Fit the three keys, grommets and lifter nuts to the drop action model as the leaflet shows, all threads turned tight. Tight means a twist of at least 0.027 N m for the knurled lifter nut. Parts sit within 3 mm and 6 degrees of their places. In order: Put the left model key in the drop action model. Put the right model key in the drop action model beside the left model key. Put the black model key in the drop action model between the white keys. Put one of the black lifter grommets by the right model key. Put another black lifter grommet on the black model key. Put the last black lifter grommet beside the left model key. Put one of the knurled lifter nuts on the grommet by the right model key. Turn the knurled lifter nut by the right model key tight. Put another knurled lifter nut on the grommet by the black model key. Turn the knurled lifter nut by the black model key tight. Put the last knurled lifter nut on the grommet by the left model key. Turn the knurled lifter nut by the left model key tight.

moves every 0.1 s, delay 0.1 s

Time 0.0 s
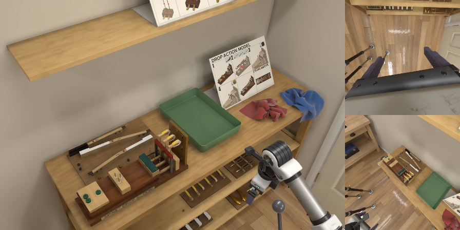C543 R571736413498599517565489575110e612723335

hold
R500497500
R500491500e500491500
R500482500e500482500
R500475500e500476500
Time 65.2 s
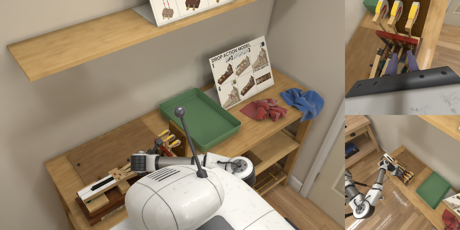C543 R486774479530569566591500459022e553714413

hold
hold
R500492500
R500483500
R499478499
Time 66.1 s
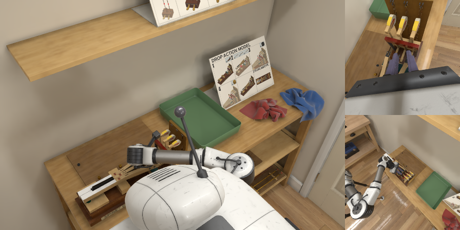C543 R483763479530569565591500458022e551710413

R455473504502502499500
R450479504501503499500
R447487504501503499500
R445500504501503499500
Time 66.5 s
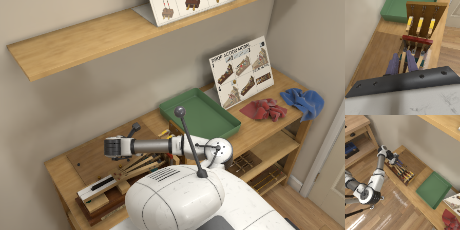C543 R464753480534567566589500455022e535705424

R446511504501503500500
R447519503501502500500
R448522503500502500500e445509518
R448524503500502500500e442501512
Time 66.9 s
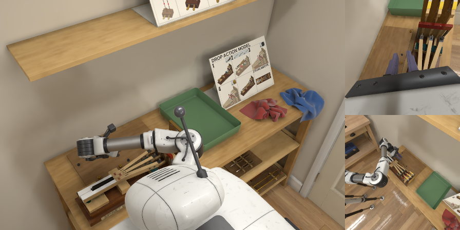C543 R444757482536567565587500451022e512707436

R449524504500502500500e443505509
R449525504500502501500e446513507
R449527503499502501500e446513503
R450528503e445509498
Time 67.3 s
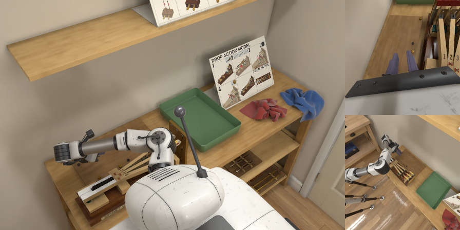C543 R420768484539567563585500448022e489710441

R451528504499501501500
R452530504499502501500
R453531505499502501500
R459529504499501501500
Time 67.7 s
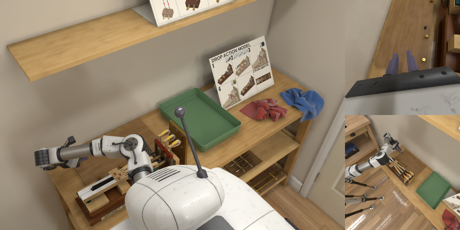C543 R400780486540568561584500445022e466717440

R468525504499501501500
R479520504
R489516505
R498515506
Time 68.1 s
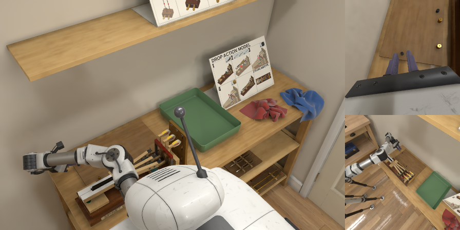C543 R388789487541569559583500444022e450726435

R502515505
R502510503
hold
hold
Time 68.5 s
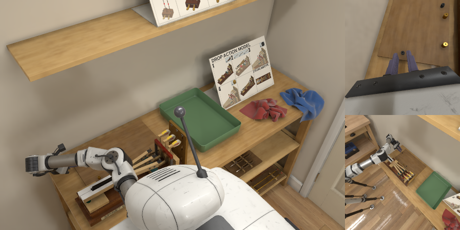C543 R388794489540569560583500444022e449729435

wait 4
R502505504500500500504
R503510508
R505515511
R506516511
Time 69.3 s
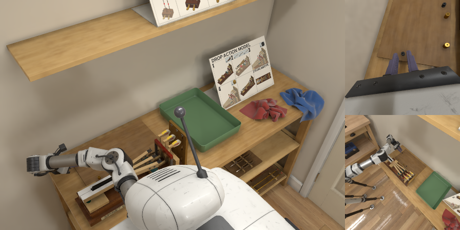C543 R388795490540569560583500444023e450731435

R506514509
R505511507
R503506504
hold
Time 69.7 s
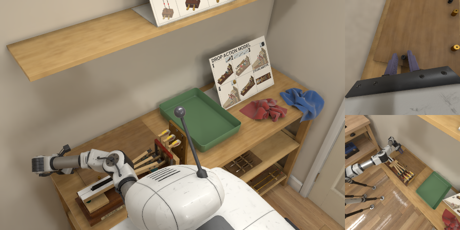C543 R391801495540569560583500444026e450734436

hold
hold
hold
R500501500500500500481
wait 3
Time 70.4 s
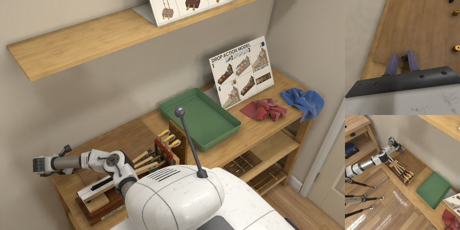C543 R391802495540569560583500444026e450734436

hold
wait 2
R500501500499500500496
hold
hold
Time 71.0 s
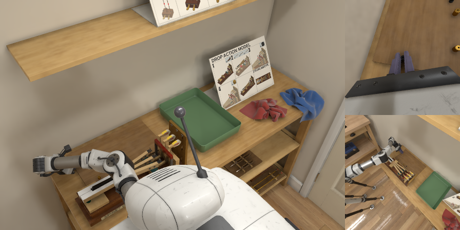C543 R391802495540569560583500444011e450734436

R500492500
R500483500
R501475501
R504475500
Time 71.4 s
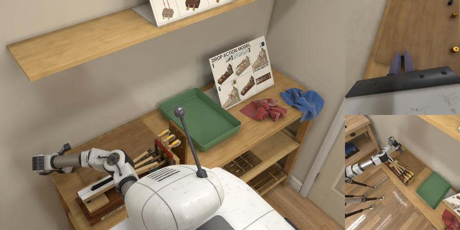C543 R391798495540570560583500444011e451732436

R513475500501499500500
R523475499501498500500
R535471499501497499500
R542469498500496499500
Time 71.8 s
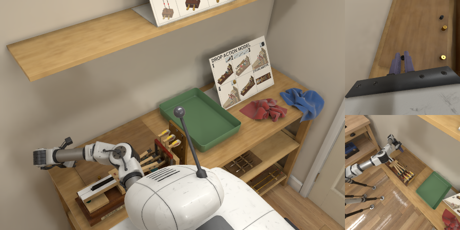C543 R394790495539569561584500445011e458725438

R547469498500495499500
R549471498501495500500
R551473497501495500500
R552476497500495499500
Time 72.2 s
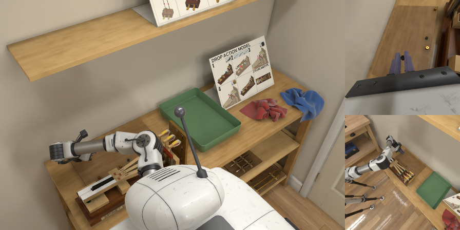C543 R414776494535568565588501452011e480712441

R553480497500494499500
R554484496500494500500e561488488
R555485496500494500500e566496485
R555486496500494500500e567506482
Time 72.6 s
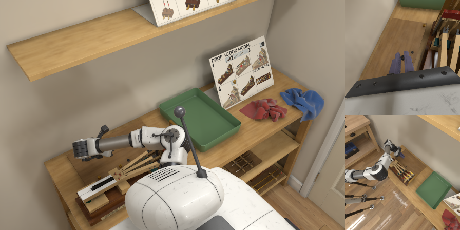C543 R436767492530567568591500460011e505703437

R555488495500494500500e565509477
R555490494499494500500
R554491494498494501500
R552493494498494501500
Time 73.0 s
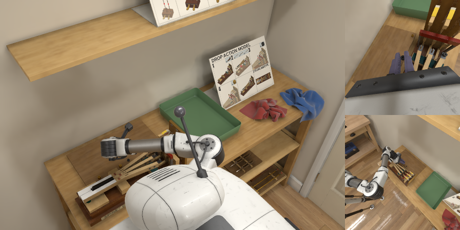C543 R459762489524567570595500468011e532705427

R544497495498495501500
R535501496499497500500
R521508498499498500500
R510514499
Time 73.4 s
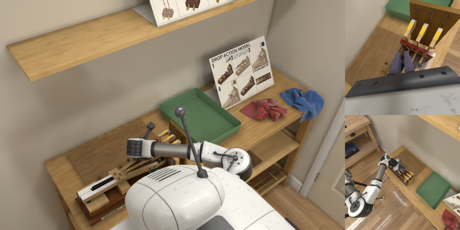C543 R476761487518569570597500475011e550704412

R502518500
R500518500
R499511500
R500504499
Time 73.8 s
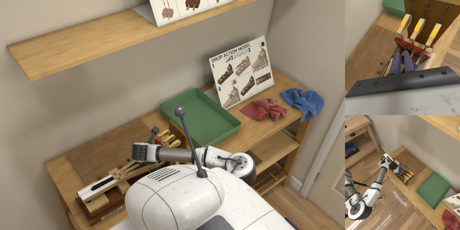C543 R480767487517570570597500476011e552708412

hold
hold
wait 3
R500502500
R500504501
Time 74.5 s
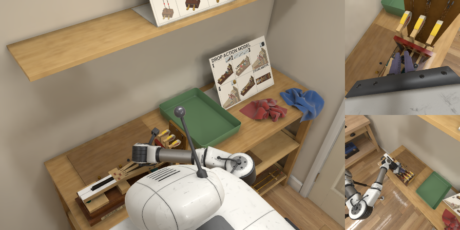C543 R480768487517570569597500476011e552709412

R501505501
R501505500500500501500
R500506499
R500506500
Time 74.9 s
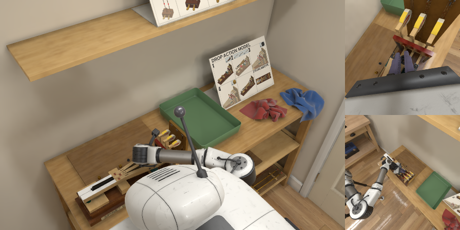C543 R481770487517570570597500476011e552710412

R500505500
R500505500
R500506500
R499506500
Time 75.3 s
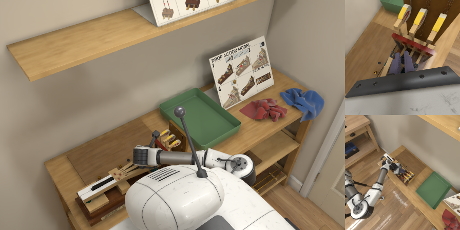C543 R481772487517570570597501476011e552711412

R500505500
R500505500
R500504500
hold
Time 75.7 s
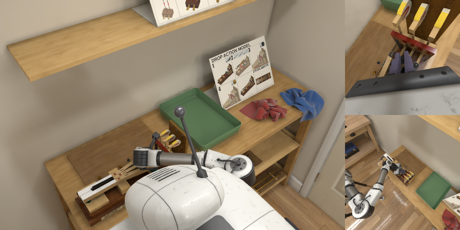C543 R481774487517570569597501476011e552713413

hold
R500500500500500500500
hold
hold
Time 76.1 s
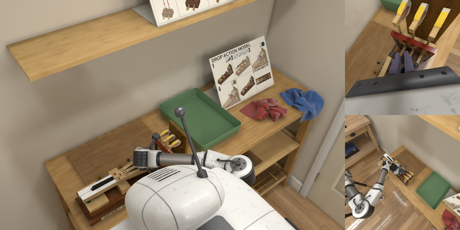C543 R481774487517569570597501476011e552713413

hold
R500501500500500500515
R500501500500500500511
hold
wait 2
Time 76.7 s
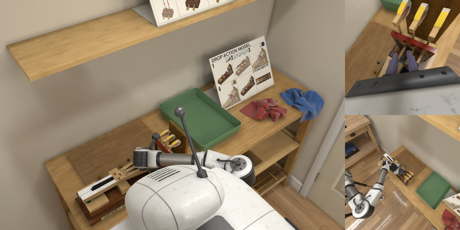C543 R481775487517569570597501475023e552713413

hold
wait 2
R500492500
R500484500
R499477500500501500500
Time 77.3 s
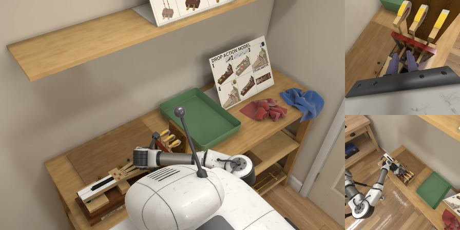C543 R480773487517569570597501476022e552712413

R496473501500503500500
R489469505501507499500
R481466507501511499500
R474470508501515499500
